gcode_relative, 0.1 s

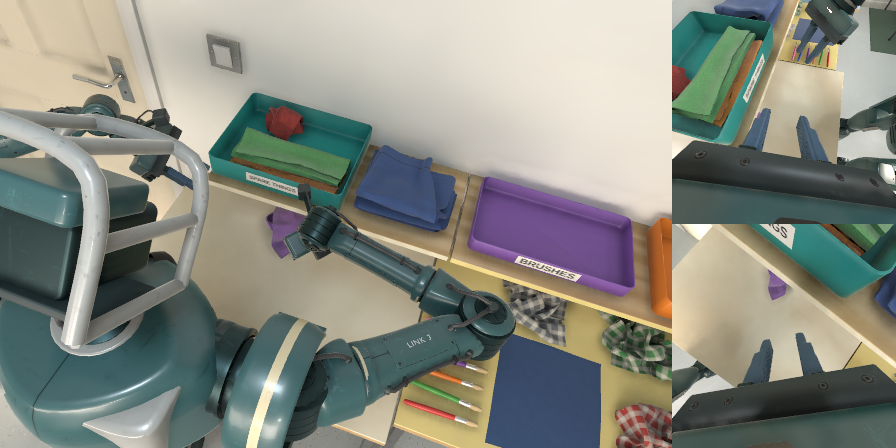R 425 -116 328, 42 23 -88, 74 -65 18, 33. L 424 129 431, 19 -72 -67, -98 -9 -18, 38. Base. Camera -127 -306 1167, 59 14 -80, 33 -94 7

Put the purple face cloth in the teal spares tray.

T1 G91 G1 X0.5 Y4.6 Z-19.1 A1.1 B0.3 C-3.2 S33.2
T2 G91 G1 X-2.7 Y1.1 Z-5.1 A-2.0 B0.4 C-0.1 S41.7
